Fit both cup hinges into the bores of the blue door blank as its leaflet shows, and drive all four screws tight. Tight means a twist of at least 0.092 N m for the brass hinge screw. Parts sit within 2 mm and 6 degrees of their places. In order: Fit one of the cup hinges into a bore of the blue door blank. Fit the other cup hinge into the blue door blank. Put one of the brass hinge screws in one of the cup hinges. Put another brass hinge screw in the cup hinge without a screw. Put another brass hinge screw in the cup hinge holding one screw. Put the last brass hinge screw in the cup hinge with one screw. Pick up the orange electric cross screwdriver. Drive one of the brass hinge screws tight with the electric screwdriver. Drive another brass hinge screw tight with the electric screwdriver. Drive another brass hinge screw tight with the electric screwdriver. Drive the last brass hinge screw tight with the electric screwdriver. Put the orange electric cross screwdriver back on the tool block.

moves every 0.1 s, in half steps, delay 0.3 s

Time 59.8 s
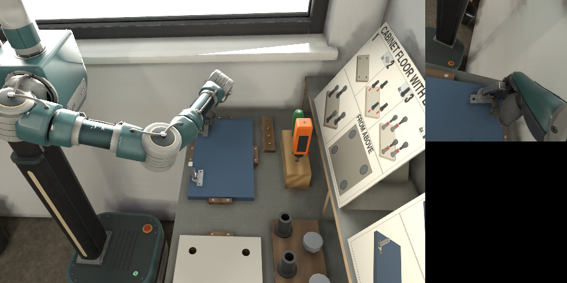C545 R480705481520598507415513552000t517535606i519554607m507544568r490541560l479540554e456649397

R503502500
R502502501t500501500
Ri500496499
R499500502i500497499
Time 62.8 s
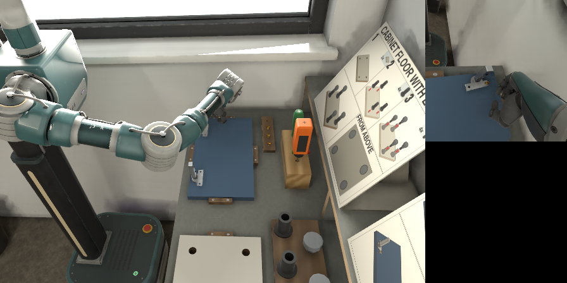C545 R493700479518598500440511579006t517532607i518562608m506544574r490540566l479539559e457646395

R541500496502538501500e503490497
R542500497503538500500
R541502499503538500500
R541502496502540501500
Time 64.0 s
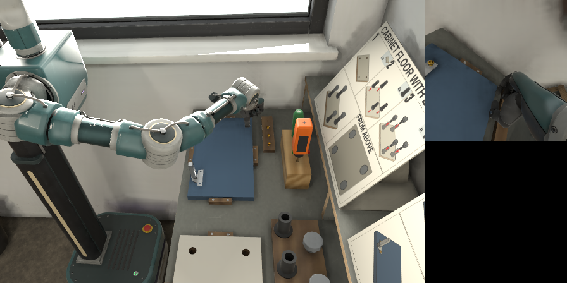C545 R520702477510599493520505598006t517532607i518562608m506544574r490540566l479539559e458644396

R541502496501538498500
R539504494501538498500
R534508498503536497500
R521514497501526498500
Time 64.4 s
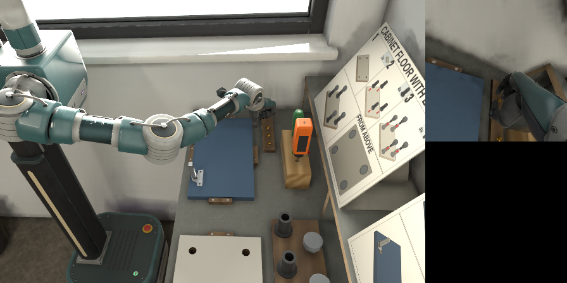C545 R529702476508599493547502588006t517532607i518562608m506544574r490540566l479539559e458642399

R507518501501514498500
R500514500
hold
hold
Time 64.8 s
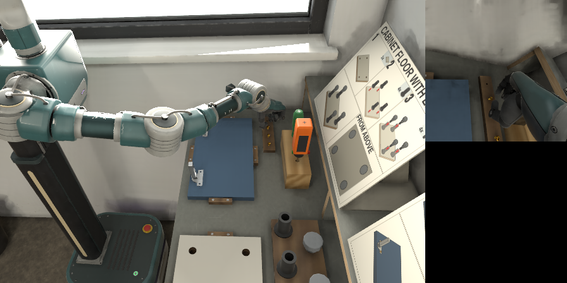C545 R537704475507599493567501574006t517532607i518562608m506544574r490540566l479539559e458642405

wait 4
R495502503
R495504506
R495508506500498500500
R496508502
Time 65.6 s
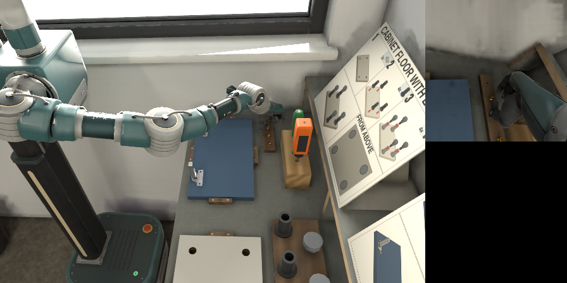C545 R537706475507599493569500573006t517532607i518562608m506544574r490540566l479539559e458643405

R497506500
R497502500
hold
R497500500t500503500i500497500
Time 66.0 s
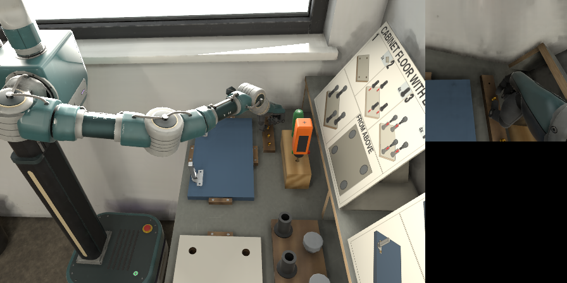C545 R537707475507599493568500573006t517532607i518562608m506544574r490540566l479539559e458643406

Rt500505500i500495500
Ri500495500
Ri501495500
Ri501495500
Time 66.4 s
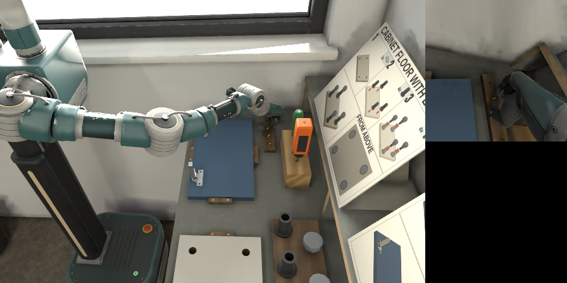C545 R537708475507599493568500573004t517533607i518560608m506544574r490540566l479539559e458644406

Rt500498499i500499499
Rt501500498i500498498m500500498r500500498l500500499
Rt501501498m501500497r500500497l500500497
Rt500503499i500497499r500500497
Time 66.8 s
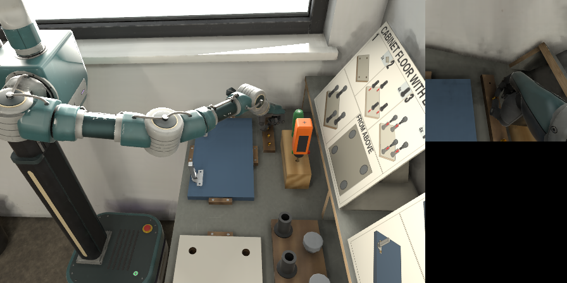C545 R537708475507599493568500573000t517536607i519555609m506544574r490540566l479539559e458644406

Rm500500497r500500497l501500498
Rm500500497r500500497l501501498
Ri501497498m500500497l500501498
Rm500500497r500501498
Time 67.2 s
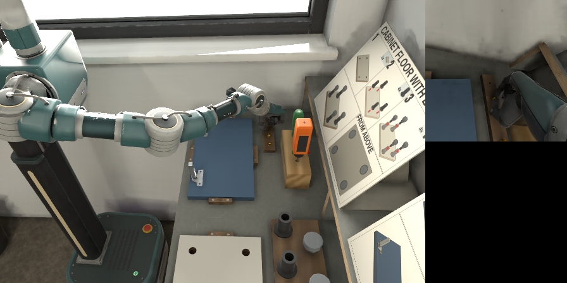C545 R537708475507599493568500573000t518535606i519555608m507544571r490540563l479539556e458644406

Rl500500499
R497494500
R497488500
R497480500
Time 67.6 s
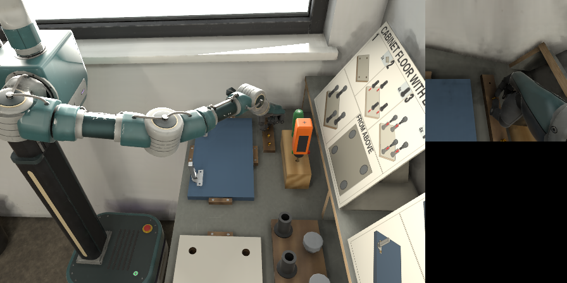C545 R537708475507599493568500573000t517536606i519555608m507544567r490540560l478540554e458644406

R494478500
R491472495500494500500
R485470490499486502500
R472476478499476502500
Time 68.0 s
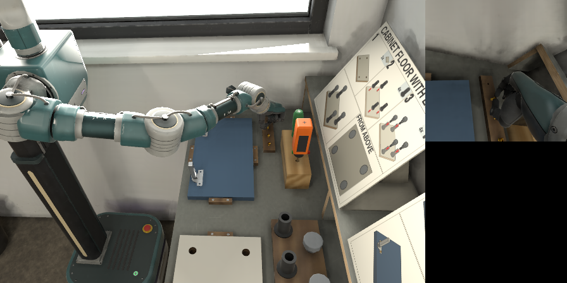C545 R537705475507599493568500573000t517535606i519555607m507544566r490541560l479540554e458643405

R460488470497466503500e498496445
R453496462496462502500
R453498462496460502500
R452498464497460503500
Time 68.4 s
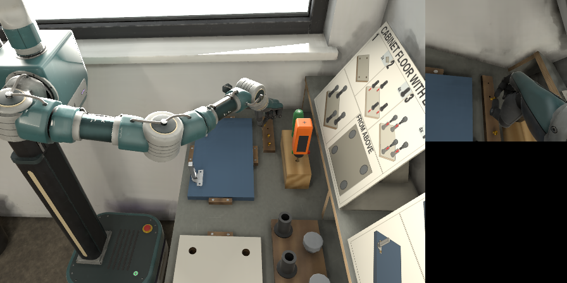C545 R532700472508599493558501581000t517535606i519555607m507544566r490541560l479540554e459641399

R454498465497460503500
R454496465496460502500
R452498464496462502500
R452498464496462502500
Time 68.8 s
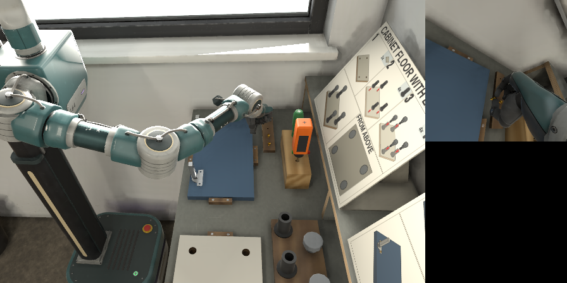C545 R523700464509599493533504594000t517535606i519555607m507544566r490541560l479540554e458642387

R452498464496460502500
R452496466494460500500
R452496466494462500500e491498471
R452498464494462500500e492496472
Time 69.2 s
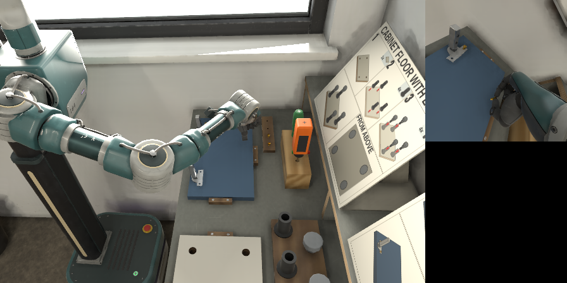C545 R513699456511599492504507600000t517535606i519555607m507544566r490541560l479540554e455643378

R453498462496462502500t501503498i500497499r499501499e491496471
R452496464496460502500
R452496464496460499500
R452496464496462499500
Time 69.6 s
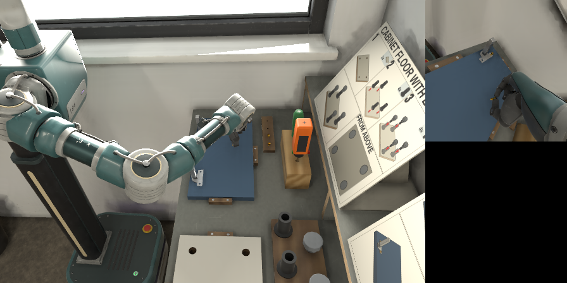C545 R505699449513599492480510597000t517535606i519555607m507544566r490541560l479540554e453643370

R452498464496462499500
R452498464496462499500
R451498462496462499500
R451498462497462497500
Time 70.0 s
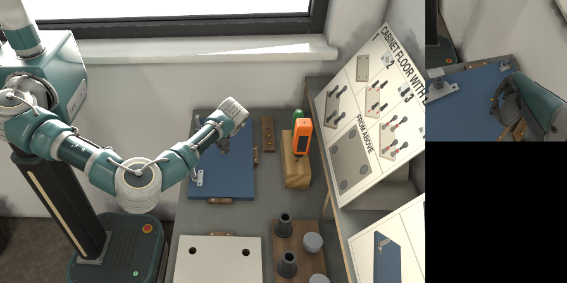C545 R494698440516598494450514585000t518536606i519555608m507544566r490542559l478540554e450643364

R452498464497462497500e487490473
R454502465497462497500e487490475
R459506467497466497500
R473514479497478500500
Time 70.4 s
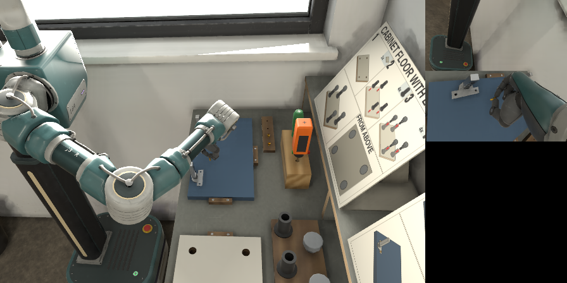C545 R484698432520598497428517568000t518536606i519555608m507544566r490542559l478540554e447642357

R488518492497490500500
hold
R499504504500498500500
hold
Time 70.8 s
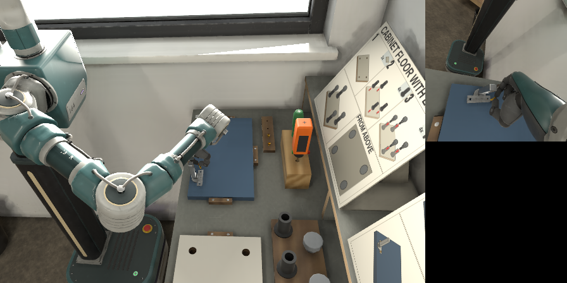C545 R477700426522598499416519551000t518536606i519555608m507544566r490542559l478540554e444641352

hold
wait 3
R497506500506500500500
R497510497510502498500
R495508496
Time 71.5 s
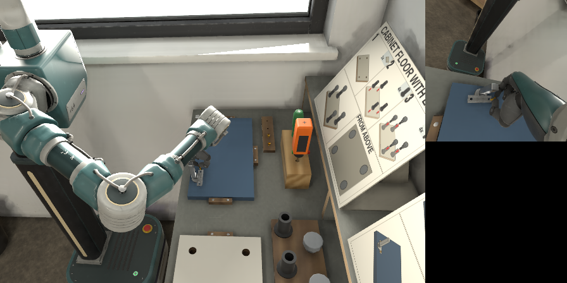C545 R477701427522598500416519550000t518536606i519555608m507544566r490542559l478540554e444642353

hold
hold
hold
hold
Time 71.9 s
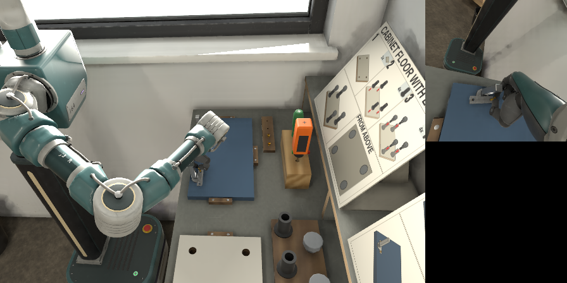C545 R476702426522597504416517552000t518536606i519555608m507544566r490542559l478540554e442644351

R499504502502498501500
R499506502
R500506503
R500504503
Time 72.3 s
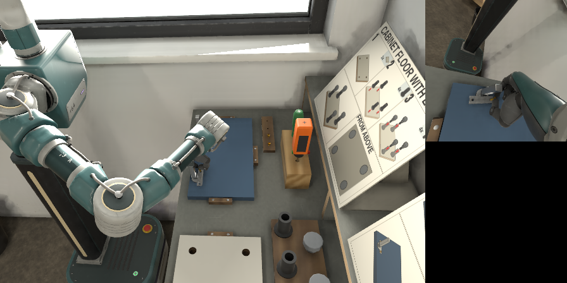C545 R476702426522597504416517552000t518536606i519555608m507544566r490542559l478540554e442644351

hold
R497502503
Rt500502500i501496498
R497502503
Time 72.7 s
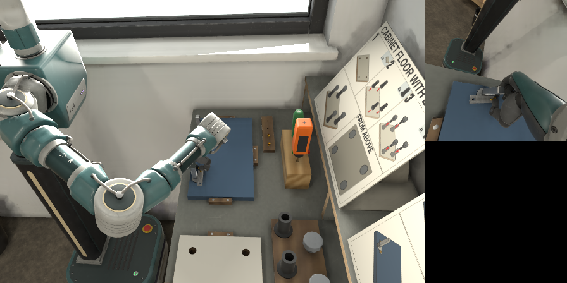C545 R477704426522597505416516551000t518536606i519555608m507544566r490542559l478540554e442644351

hold
R496500502
hold
hold
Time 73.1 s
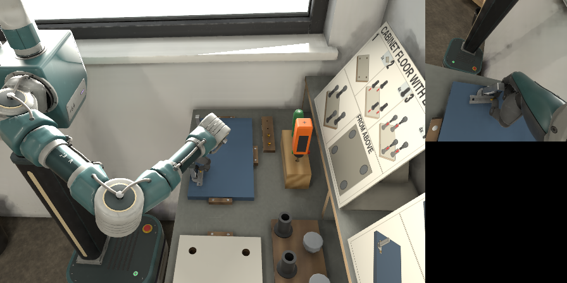C545 R477704426522597505416516551000t518535607i519554608m507544566r490542559l478540554e442645351

hold
R502500501
R503502500
R501502498
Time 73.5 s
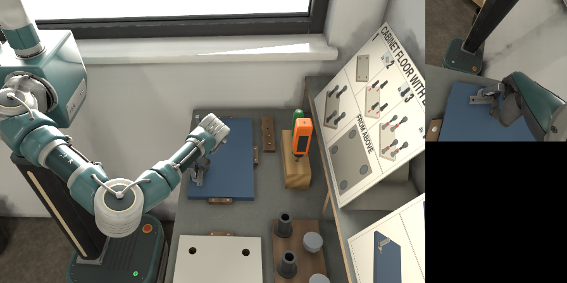C545 R476704426522597505416516551000t518535607i519554608m507544566r490542559l478540554e442645351

R500502497t501505498i500498499
R503502497
R504502498
R504500501
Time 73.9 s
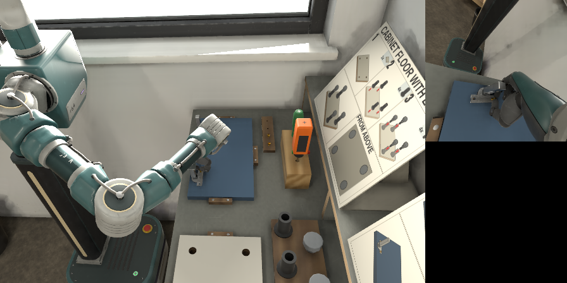C545 R477705426522597505415516551000t517534607i519553607m507544566r490542559l478540554e442645351

R502500504
R500500503
R499500502t500502499
Rt500501500i500499500
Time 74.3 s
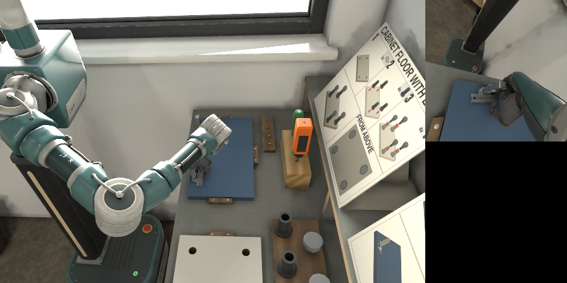C545 R477705426522598505415516551000t518536607i519555608m507544566r490542559l478540554e442645351

Rt500499500i500501500
Rt500498500i500502500
Rt500497500i500503500
Rt500497500i500503500
Ri499505500m500500504r500500502l500500502
Rm500500506r500500503
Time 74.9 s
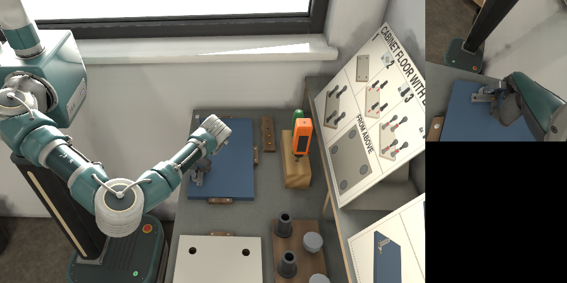C545 R477705426522597505416516551000t518535607i519556608m507544566r490542559l478540554e442645351

Rm500500506r500500504
Rm500500502l500500502
Rm500500502r500500502
Rr500500502l500500502
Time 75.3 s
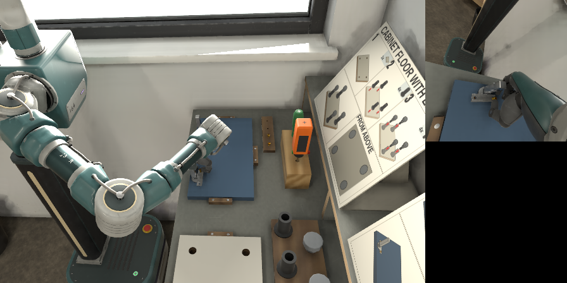C545 R477705426522597505416516551005t518532607i518562608m507544571r490541561l478540555e442645351

hold
Rm500500501l501500501
Rr500499501
hold
R499492502r500499501l500499501
R499486502
R502478504500504500500
R506474508500512500500
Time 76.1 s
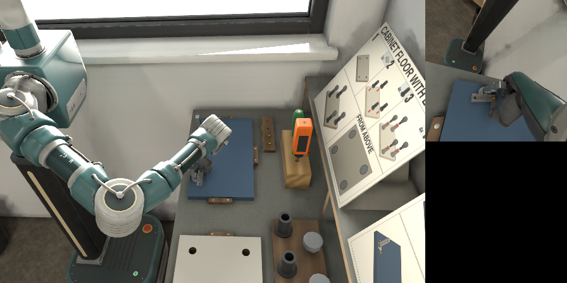C545 R477705426522597505416516551006t518532607i518562608m507543574r490541565l478540558e442645351

R515480513500524500500
R523492520500534503500e506496505
R528500522500538503500e506498508
R530500523502540501500e506500508
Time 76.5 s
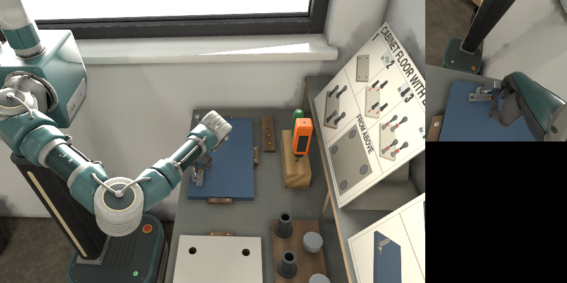C545 R478701426522597504418516554006t518532607i518562608m507543574r490540566l478539559e442643351

R527500524502540501500
R527500521502538501500
R528500522502538501500
R528500522502538501500
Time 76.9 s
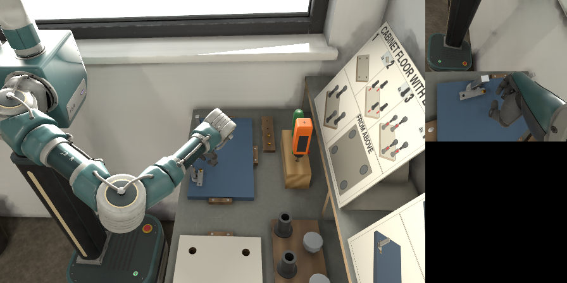C545 R484700430521598499435515574006t518532607i518562608m507543574r490540566l478539559e443643353

R527500524502538501500
R527500524503540500500
R528500522503540500500
R530500521503538500500
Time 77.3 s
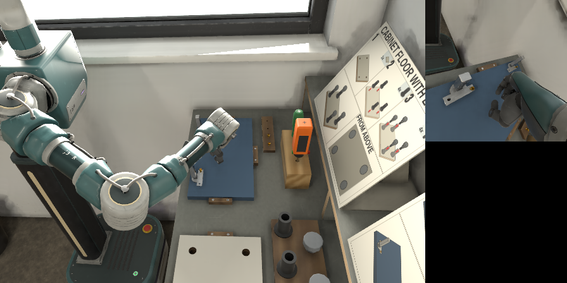C545 R490700434518598494458513590006t518532607i518562608m507543574r490540566l478539559e445644355

R528500522503538500500
R527500524502538501500e509494514
R528500522502538501500
R530500521501538498500
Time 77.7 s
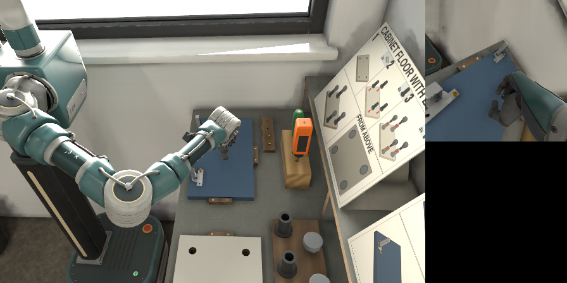C545 R497700438515599491485511598006t518532607i518562608m507543574r490540566l478539559e446644357

R527500521501540498500
R527500521503540500500
R528500522503538500500
R527502524501538498500
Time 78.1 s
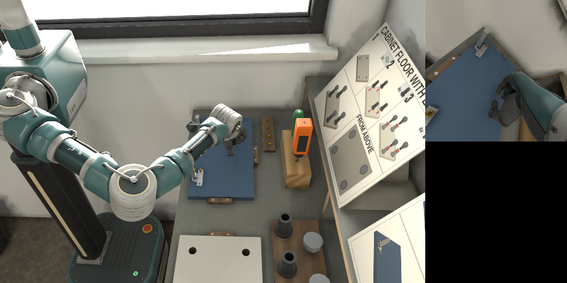C545 R503701443511599489513509599006t518532607i518562608m507543574r490540566l478539559e448644360

R528500522501540498500
R528500522501540498500
R527500521503538497500
R527500521503538497500
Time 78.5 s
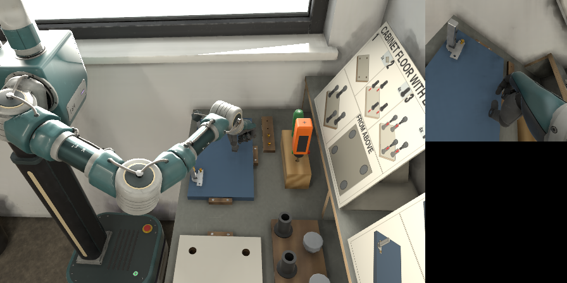C545 R510701447508599488541508591006t518532607i518562608m507543574r490540566l478539559e450644364

R527500521501538498500e512500535
R528500522501540498500e514498539
R528500522501540498500
R528500522503538497500
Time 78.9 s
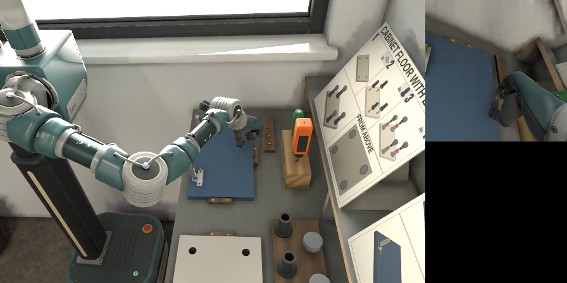C545 R516701451505599488565506576006t518532607i518562608m507543574r490540566l478539559e452645370

R528500522503538497500
R527502521500540497500
R527500521500540497500
R527500521500538497500
